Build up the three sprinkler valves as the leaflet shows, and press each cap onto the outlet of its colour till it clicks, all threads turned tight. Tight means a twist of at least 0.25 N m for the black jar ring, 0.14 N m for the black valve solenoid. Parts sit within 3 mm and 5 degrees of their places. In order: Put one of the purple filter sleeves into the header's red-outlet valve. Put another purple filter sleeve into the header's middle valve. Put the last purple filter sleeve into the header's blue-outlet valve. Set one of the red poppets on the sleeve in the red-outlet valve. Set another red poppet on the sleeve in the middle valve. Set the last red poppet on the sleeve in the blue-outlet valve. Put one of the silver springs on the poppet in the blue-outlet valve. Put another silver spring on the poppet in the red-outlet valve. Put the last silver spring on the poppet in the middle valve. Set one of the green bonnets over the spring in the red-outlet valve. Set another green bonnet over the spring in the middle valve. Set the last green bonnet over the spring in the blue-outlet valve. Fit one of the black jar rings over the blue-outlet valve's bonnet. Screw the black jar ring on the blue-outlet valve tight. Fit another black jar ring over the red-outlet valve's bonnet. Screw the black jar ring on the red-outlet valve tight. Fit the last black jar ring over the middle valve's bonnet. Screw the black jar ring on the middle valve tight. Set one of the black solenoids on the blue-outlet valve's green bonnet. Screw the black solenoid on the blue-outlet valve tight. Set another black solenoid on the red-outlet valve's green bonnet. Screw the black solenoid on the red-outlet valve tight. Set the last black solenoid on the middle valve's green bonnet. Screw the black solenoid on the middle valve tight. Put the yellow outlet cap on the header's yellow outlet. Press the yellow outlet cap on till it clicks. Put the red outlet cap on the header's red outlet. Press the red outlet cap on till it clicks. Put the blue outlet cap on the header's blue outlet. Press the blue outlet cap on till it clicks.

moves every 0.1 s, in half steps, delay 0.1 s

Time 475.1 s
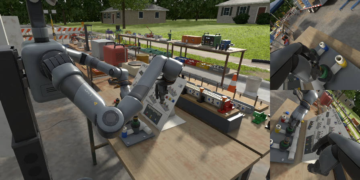C522 R533594449500600500486500599037t516520623i526574624m506574625r487540566e481577368 L483631492500600500465500594018t519470623i525438624m506435624r487458557e402564559

hold
L509500506502504500500
L509500506502526500500
L509500506502548500500
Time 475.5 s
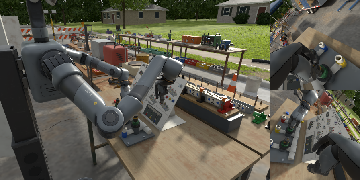C522 R533594449500600500486500599037t516520623i526574624m506574625r487540566e481577368 L483631492500600500469500595018t519470623i525438624m506435624r486458556e404564558

L509500506500560500500
L509500506500558500500
L509500504500536500500t499472489i499514495
hold
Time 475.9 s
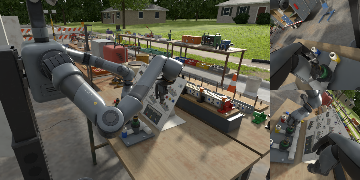C522 R533594449500600500486500599037t516520623i526574624m506574625r487540566e481577368 L483631493500600500509500600018t519470623i525438624m506434624r486458556e412564554

hold
L511500504502522500500
L511500504502544500500
L513500502502552500500
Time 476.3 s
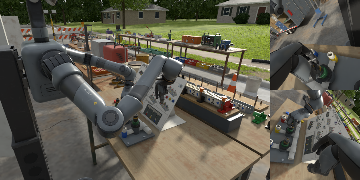C522 R533594449500600500486500599037t516520623i526574624m506574625r487540566e481577368 L483631493499600500522500597018t517470623i525438624m506434624r486458556e416564551

L513500502502550500500
L511500502502532500500
L510500500
hold
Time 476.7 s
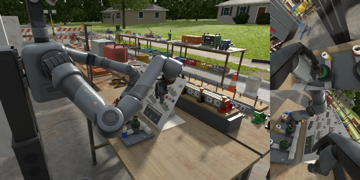C522 R533594449500600500486500599037t516520623i526574624m506574625r487540566e481577368 L483631493499600500549500587018t517470623i525438624m506434624r486458556e421564546

hold
L510500500500522500500
L510500500500546500500
L510500500502552500500t499473490m500516493e540484462
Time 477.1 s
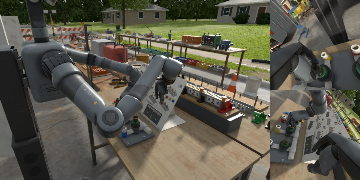C522 R533594450500600500486500599037t516520623i526574624m506574625r487540566e481577368 L483631493499600500559501580018t517470623i525438624m506434624r486458556e425563542

L510500498502550498500
L510500498500532498500
hold
L507500497502502500500
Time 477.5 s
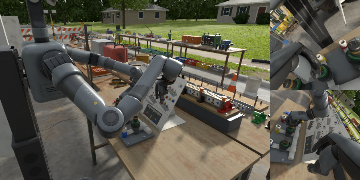C522 R533594449500600500486500599037t516520623i526574624m506574625r487540566e481577368 L484631494499600500580501561017t518469623i525437624m506433624r486458556e429561538

hold
L508500498502506500500
L508500498500524500500
L508502498500542500500
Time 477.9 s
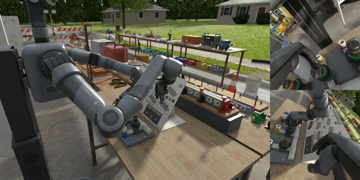C522 R533594450500600500486500599037t516520623i526574624m506574625r487540566e481577368 L484631494499600501582501557017t518469623i525437624m506433624r486458556e430561536

L507502497502552498500
L506500497502550498500e525480471
L506500499500532500500t496475489i499516494
hold
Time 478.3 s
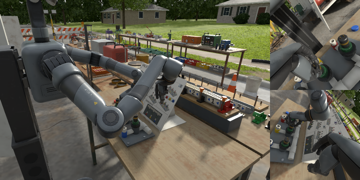C522 R533594449500600500486500599037t516520623i526574624m506574625r487540566e481577368 L485631493500600501596500527017t522468623i525436625m506434624r486458556e434558531

Lt492475489
hold
L504500499502504500500t493481493i499513496m500512495
Lt498494498i500504499m500504499
